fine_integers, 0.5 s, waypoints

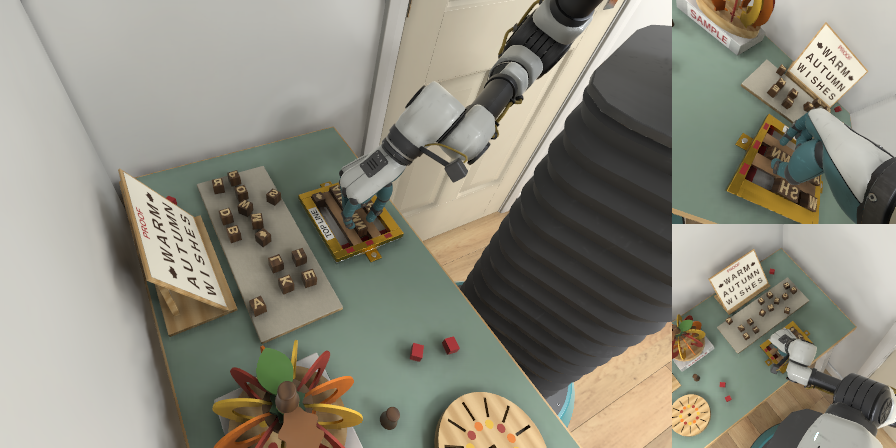R 310 -339 44, 0 -1 -100, 94 -35 0, 14, tips 16 27 124, 16 66 125, 7 45 63, -10 42 56, -22 41 51. Base. Camera 707 -90 597, -50 -38 -78, -68 73 8
31004,-33925,4421,25731,17913,-96,1353,1570,2701,12389,1572,6619,12505,655,4488,6304,-1007,4222,5625,-2176,4146,5126,0,0,0

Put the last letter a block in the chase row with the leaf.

40569,-34278,6584,25470,18279,-4,1492,1469,2599,12389,1472,6769,12505,659,4440,7070,-996,4022,6347,-2095,3963,5789,7,9,1
